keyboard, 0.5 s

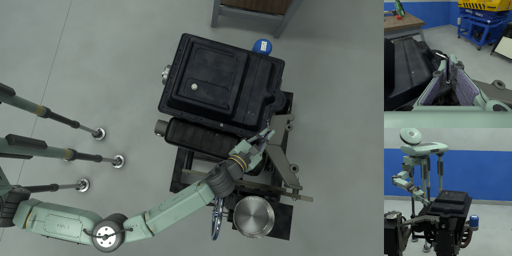R 251 863 127, 69 33 64, 68 0 -73, 4. Camera 1885, 0 99 17, 100 0 0

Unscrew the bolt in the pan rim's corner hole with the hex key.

> a1 r1 w2 e13 x4
